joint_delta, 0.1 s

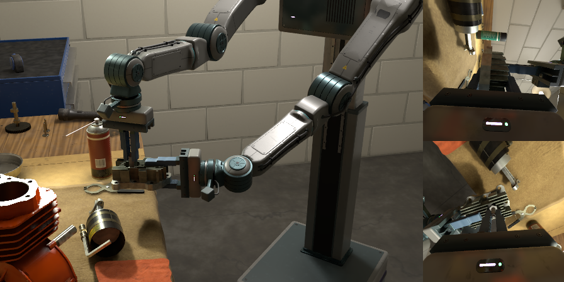R joints 65 -5 31 -2 -96 168, 812 -183 169, -1 0 -100, 27 -96 0, 10. L joints 43 -16 29 92 -48 -22, 790 -143 123, 49 -87 -1, 1 -1 100, 46. Torso joints 888. Camera 1632 598 709, -76 -51 -41, -56 83 -1

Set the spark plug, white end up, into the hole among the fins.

R493500513499499494515 L498500504506498497490
